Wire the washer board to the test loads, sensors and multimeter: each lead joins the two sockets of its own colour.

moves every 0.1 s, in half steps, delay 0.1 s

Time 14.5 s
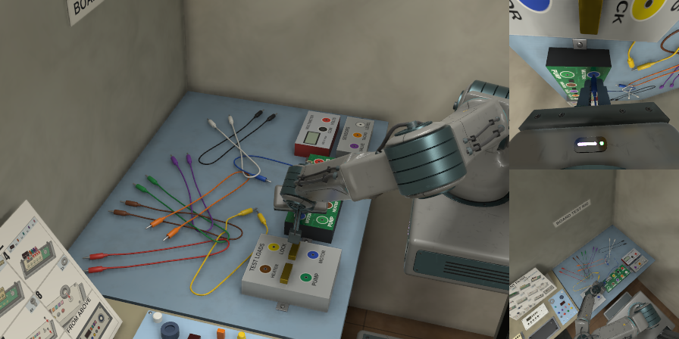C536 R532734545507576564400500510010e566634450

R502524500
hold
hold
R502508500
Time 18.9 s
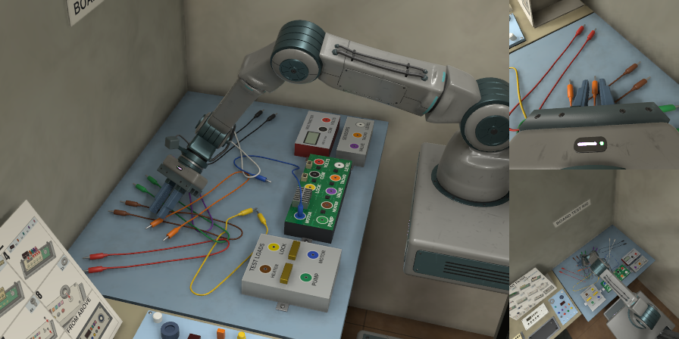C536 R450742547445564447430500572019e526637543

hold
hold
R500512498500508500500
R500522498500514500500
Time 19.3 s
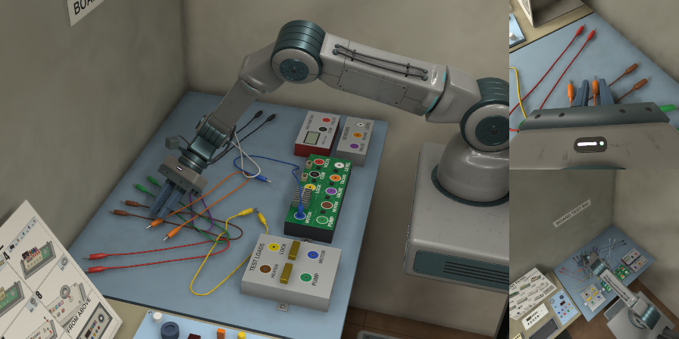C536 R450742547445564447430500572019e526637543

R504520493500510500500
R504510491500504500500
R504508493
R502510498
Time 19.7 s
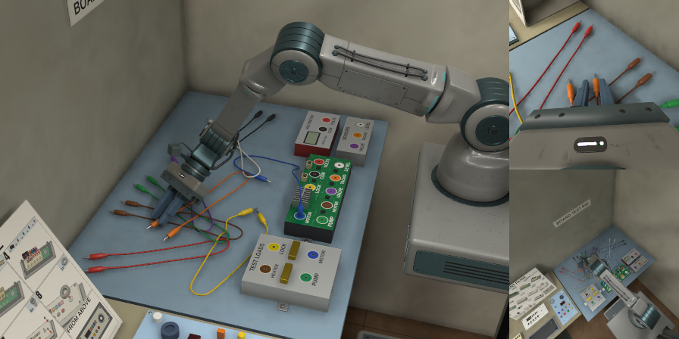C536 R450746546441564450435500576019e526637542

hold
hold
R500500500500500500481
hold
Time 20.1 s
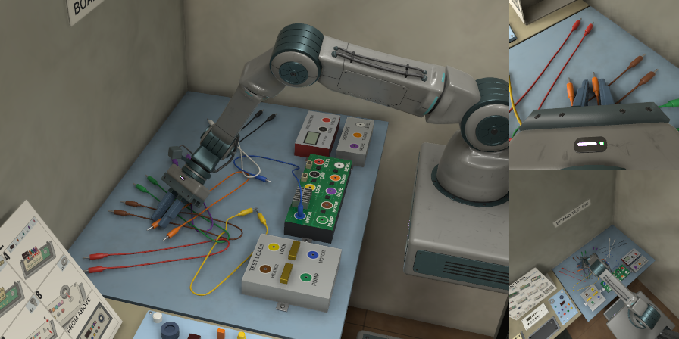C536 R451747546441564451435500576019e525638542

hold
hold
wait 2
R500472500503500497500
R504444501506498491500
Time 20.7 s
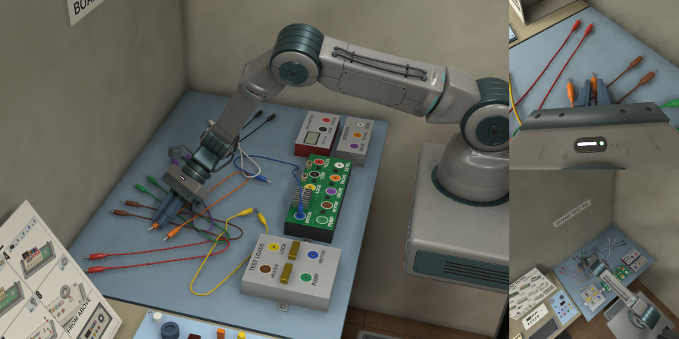C536 R451747546442564451435500576011e525638542

R526428512514496485500e518426463
R552432526519496478500
R572448536524494473500
R587466544527494471500
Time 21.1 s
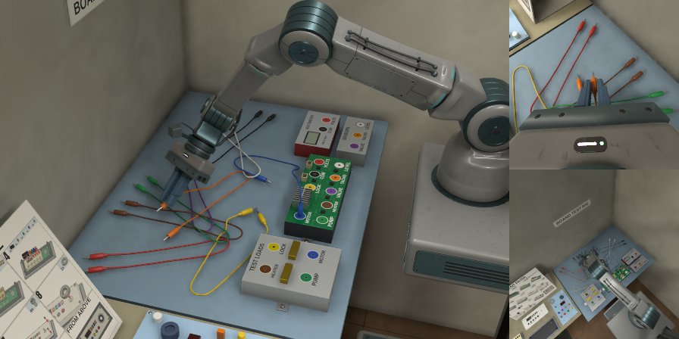C536 R458732549451576457434500575011e529624536

R592478545526494473500
R592482545526494473500e519462461
R592486545527494471500e516470456
R590486545527494471500e515474458
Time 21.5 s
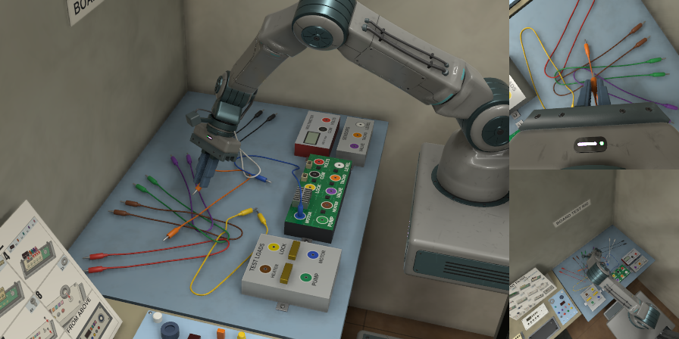C536 R477727559469591472430499572011e534612528

R592486545526494473500e513478458
R592486545526494473500
R593486543528494474500
R591486543528494474500
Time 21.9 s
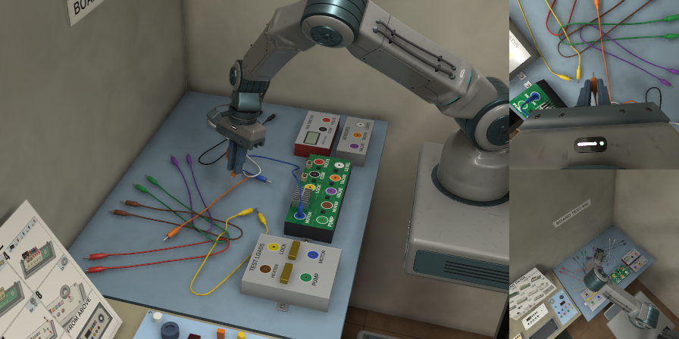C536 R497724568489599489427499569011e537607520

R591488541528494474500
R594490537530494474500
R595490531530494476500e508512438
R599490526530494476500
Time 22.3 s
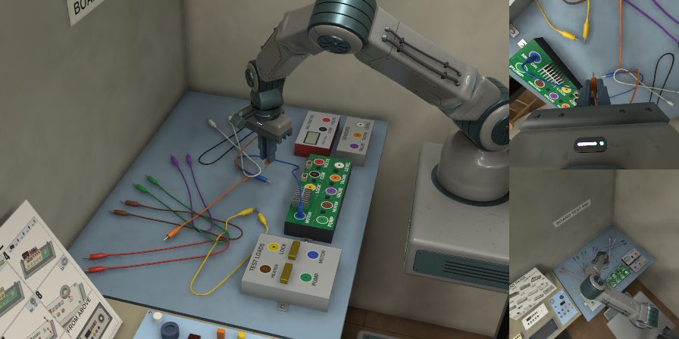C536 R516721576507599510424498565011e540606510

R600492520530494474500
R601494514530494474500
R602498510532492476500
R601504508529494478500
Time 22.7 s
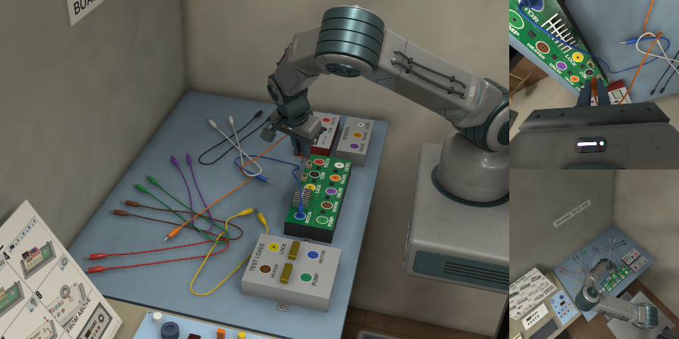C536 R538720580523592532421498561011e542610496

R589518507524496483500
R572532506517496487500
R542542503
R516542502503500497500
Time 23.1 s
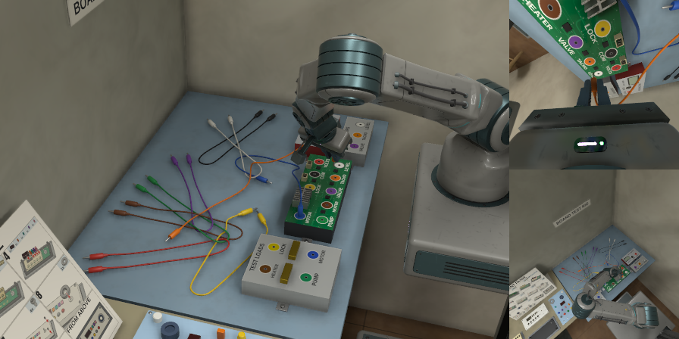C536 R555724581531583547419498558011e541617487

R502528500
hold
R500500500
hold
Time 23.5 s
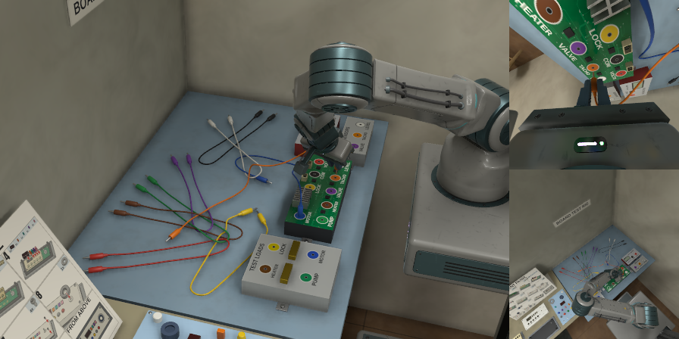C536 R556729581532582547419498558011e538622488

hold
R500506500
R500512498
R500514500
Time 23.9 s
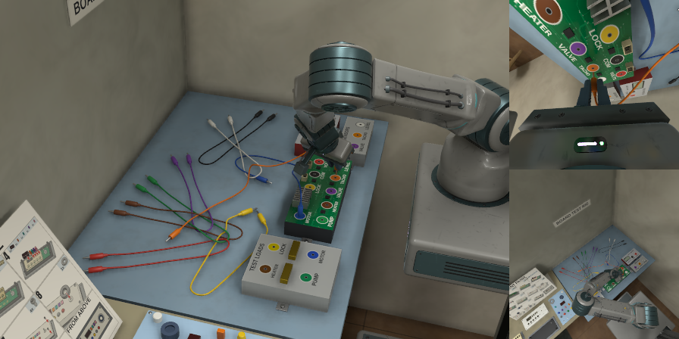C536 R556730581532582547419498558011e538622489

R500510500
R500510500
R500510500
hold
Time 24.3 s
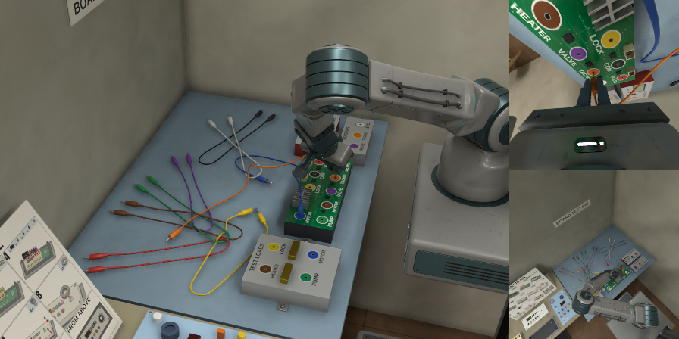C536 R556732581532582547419498558011e537623489

hold
hold
hold
R500510500
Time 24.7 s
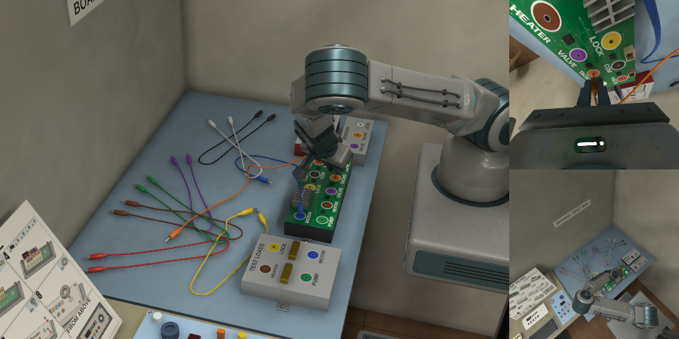C536 R556733581532582547419498558011e537623490

R500520500
R500526500
R502526500
R502524500
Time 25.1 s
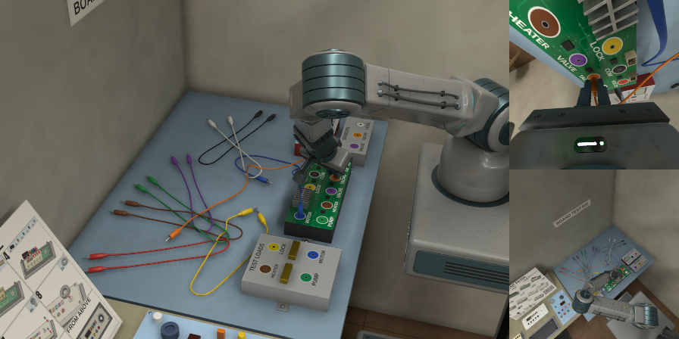C536 R556735581532582548419498558011e536625490

hold
hold
R502508502
R502498502
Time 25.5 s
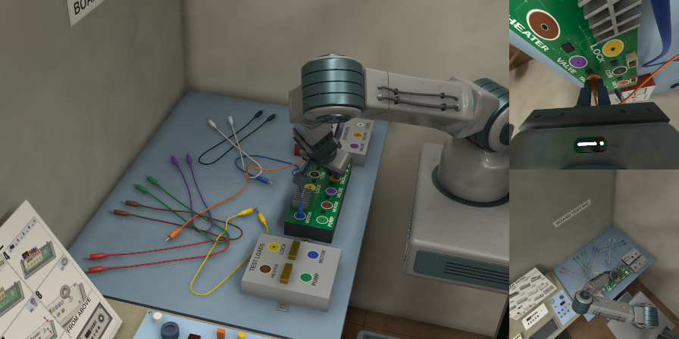C536 R555736581532581549419497558011e535627489

hold
R502496500
hold
hold
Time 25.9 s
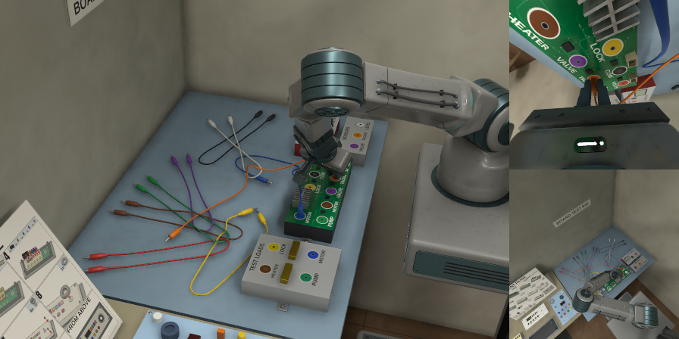C536 R556736581532582547419498558011e535625491

R502496500500500500511
hold
hold
hold
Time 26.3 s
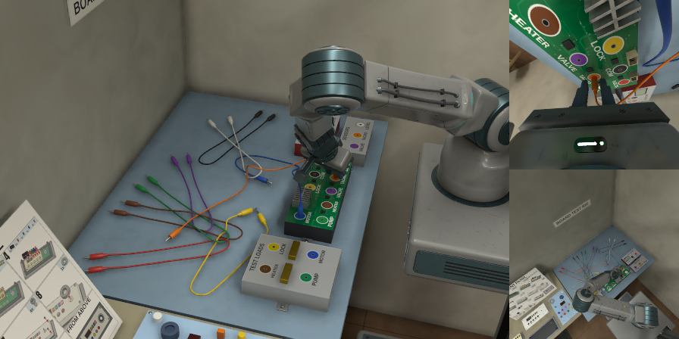C536 R556735581532582547419498558022e535625491

R493486494
R487460485
R481446475496506501500
R477448472487516501500e523482472
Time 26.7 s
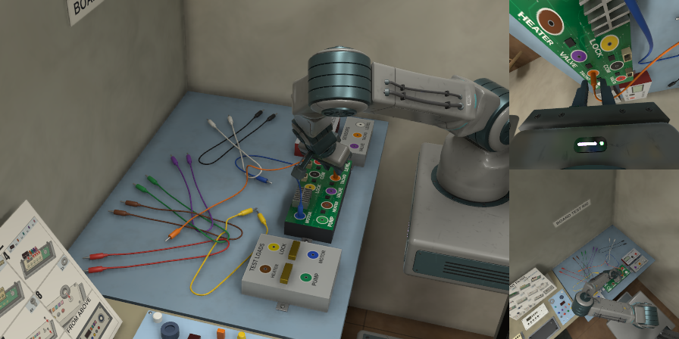C536 R554730579532583547419498559022e538623487

R475460476482526500500e508484500
R475474482480532500500e494486525
R477482485479534502500e488488536
R475486484481534504500
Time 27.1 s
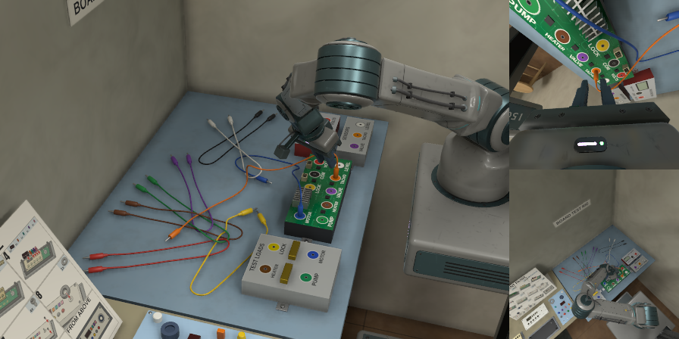C536 R549722574538588528432506573022e540619486

R473488484485536505500
R473490484487538505500
R471494483489538506500
R471496483492536508500
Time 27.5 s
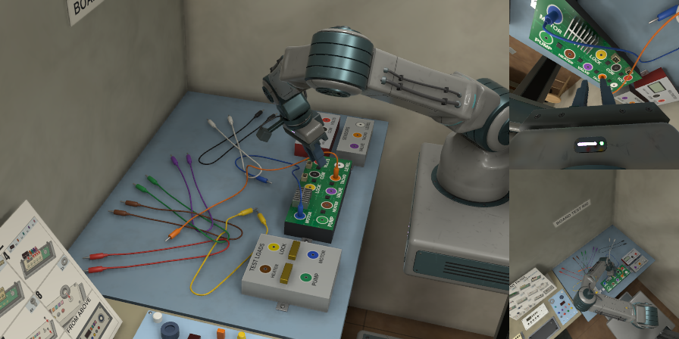C536 R543720570540591507454513588022e538618494

R469498483494536509500
R469498483497538512500
R469500485499538512500
R470500485501536513500e500500500
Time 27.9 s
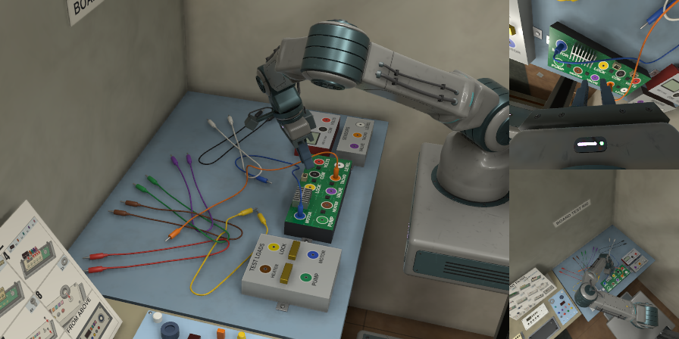C536 R536719567533594494479513597022e537617498

R470502485505536513500
R471502483507536514500
R472502486509534516500
R472504486511534517500
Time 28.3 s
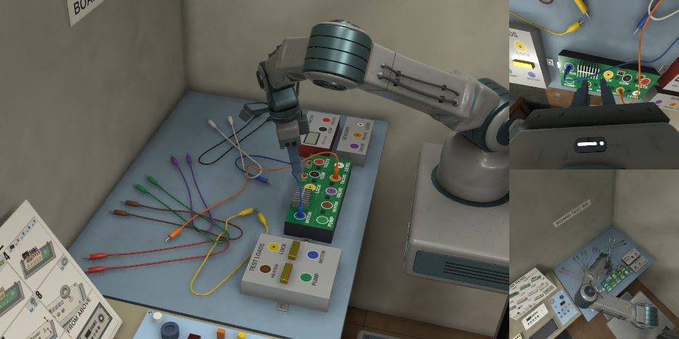C536 R530719563521597491504509600022e537616497

R472506486513534517500
R474506486514532520500
R476506487516530520500
R476508487516530520500e518506457
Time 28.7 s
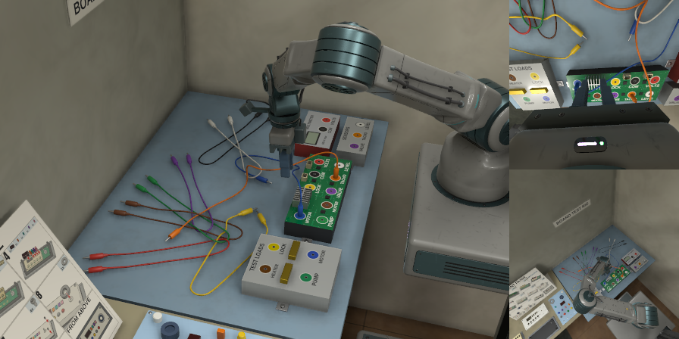C536 R524721561506600497527501596022e540615492

R476510487517530518500
R478512487517528518500
R480512487518528520500
R482514490520528521500
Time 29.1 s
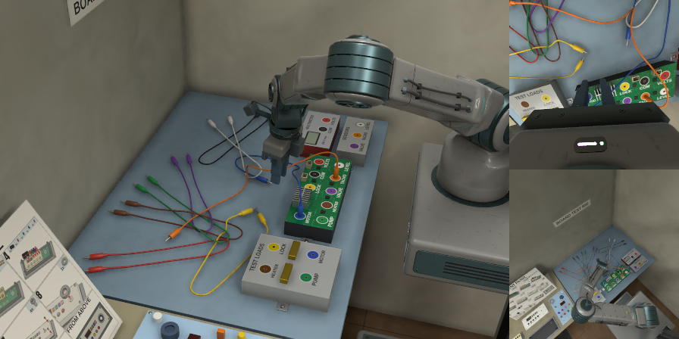C536 R519723558493599509548495588022e544616483

R482516490520528521500
R484518490520526521500e522532446
R486520491520526521500e523540444
R486520489520526521500e525542444
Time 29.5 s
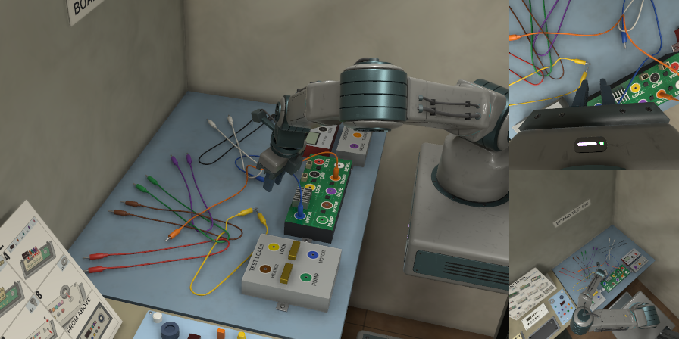C536 R515726556481595527566492575022e549621472

R488520491520526519500e527542444
R490520492520526519500e525548450
R490522492520526521500
R492522492520526521500
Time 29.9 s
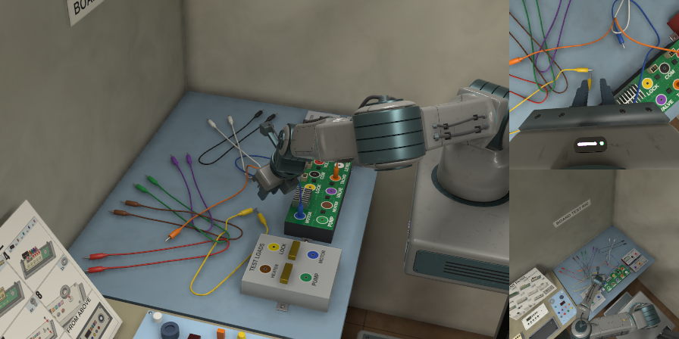C536 R512731554475586545580493559022e554630461

R491524494520528521500e512520484
R493528494520528521500e500506498
R497534495517522516500e496518499
R500542498512514509500e493540494
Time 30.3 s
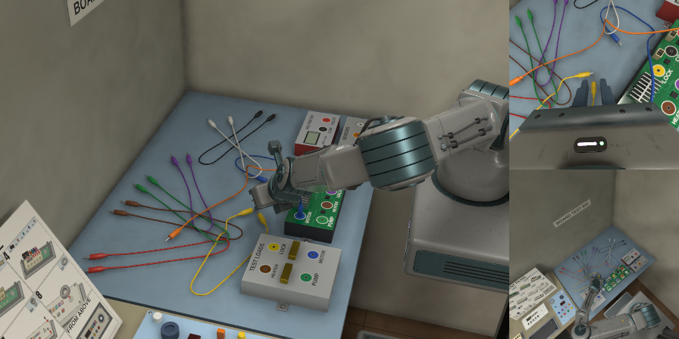C536 R511736552473574562591499541022e557636456

R500536500505506505500e496540491
R500520500502502502500
hold
hold
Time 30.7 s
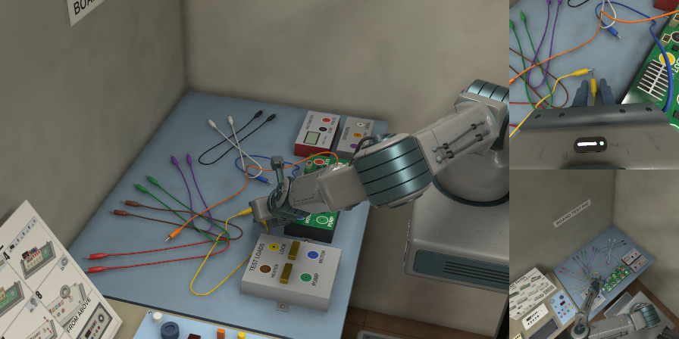C536 R511743552474570566593500537022e556642455

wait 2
R498512502
R493524503
R495526503
R500518502
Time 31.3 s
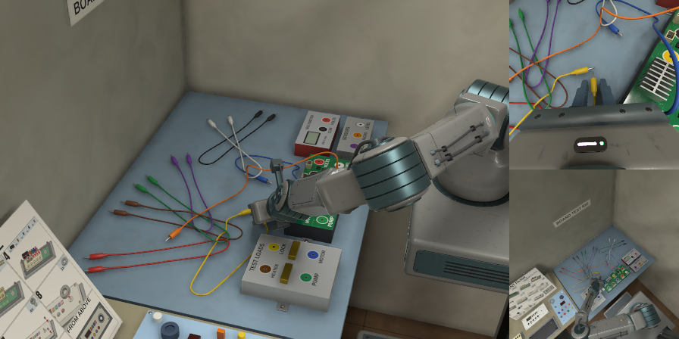C536 R510745552474570566593500537022e555645455

R500508500
hold
R500502500498500500478
hold
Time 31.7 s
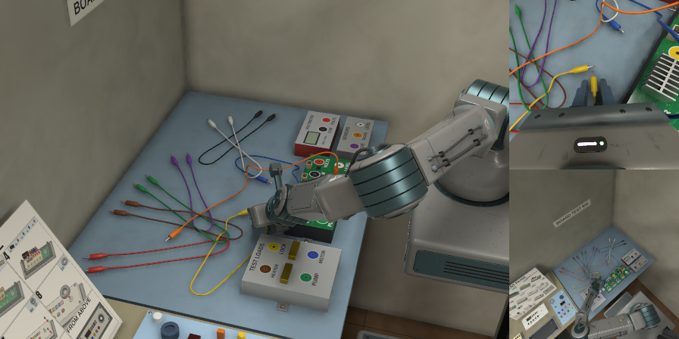C536 R510747552474570566593500537022e555647455

hold
hold
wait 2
R496478499495504503500
R494452499488510508500
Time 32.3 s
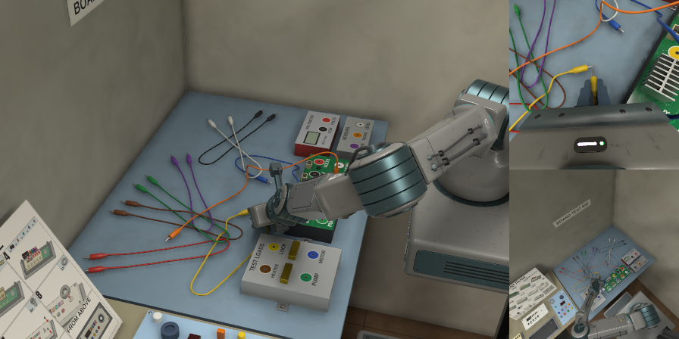C536 R510747552474571566593500537010e555647455

R495444495481516512500
R496448491475520513500
R494454482470522514500
R495458478468520513500
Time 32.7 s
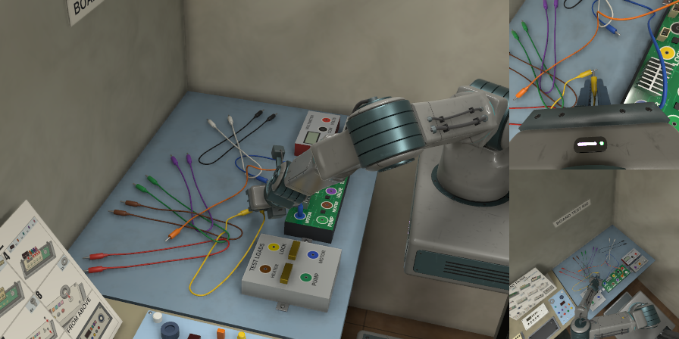C536 R509737551475577559596511526011e553627464

R495462474468516513500
R496466472466516513500
R496470472465514511500
R496472472465512511500
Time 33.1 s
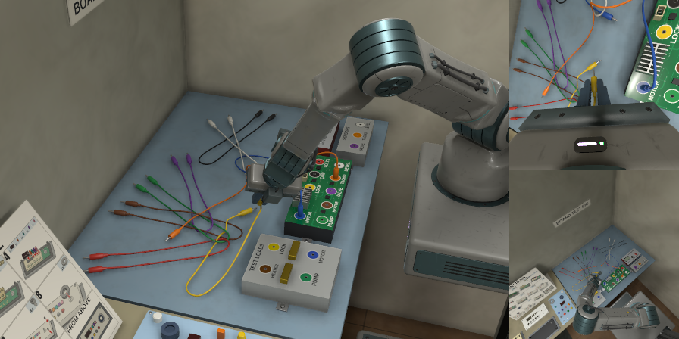C536 R508729546473586543596525508011e553605480

R496474472463512510500
R496474471463512510500
R498474473463510508500
R500476471463510508500e523454626
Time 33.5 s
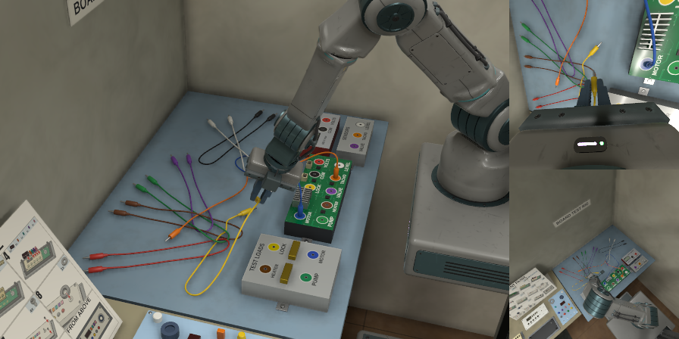C536 R507723539469593521594533492011e557590502

R500478471461510508500e524464632
R502478474462510506500
R504480474462510506500
R506482473462510506500
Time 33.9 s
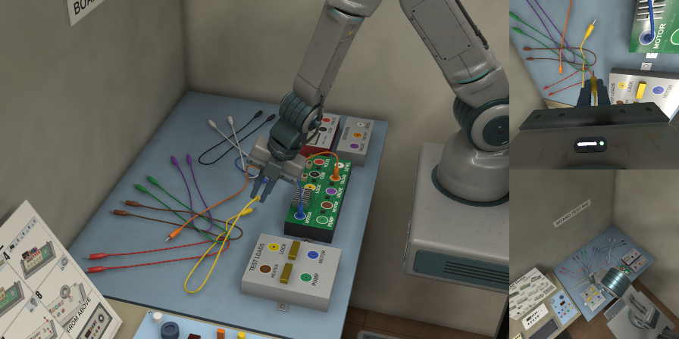C536 R507718534465594498591534475010e562582527

R508484471462510504500e524504612
R510486472462510504500e525512616
R514488474460512504500e525520608
R518492473461514502500e523526599
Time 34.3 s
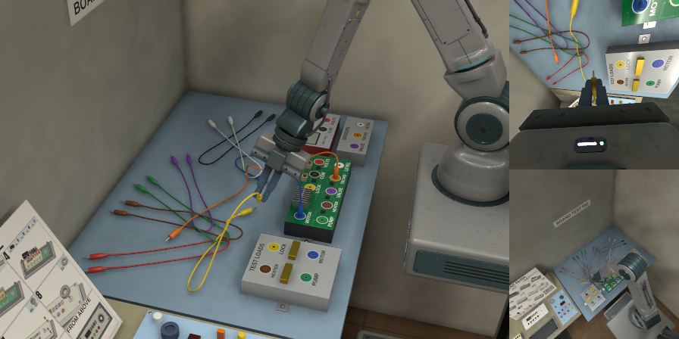C536 R509714528460589477587528460008e567582550

R521496472463516500500e519530590
R523502472465518500500e512536583
R522512476465520500500e500544574
R521524480467522499500e485550560
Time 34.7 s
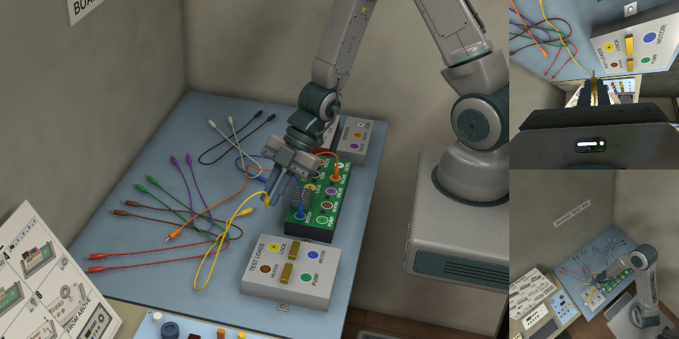C536 R513713522456580459581516443010e572588568

R515544487472520496500e465558546
R508558492479518495500e451566534
R503560497488512497500e450562522
R502552500
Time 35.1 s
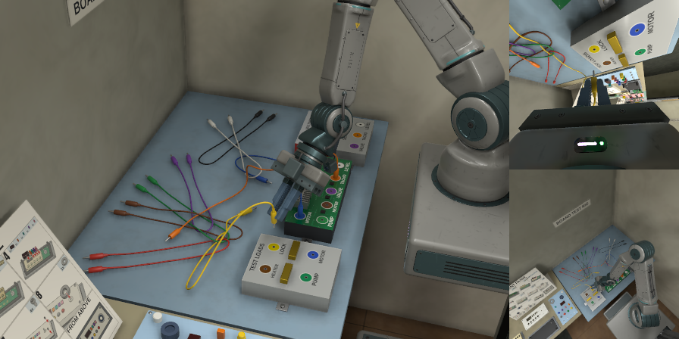C536 R516722519450571450572501430011e565600579

R502530500
R500510500
hold
hold
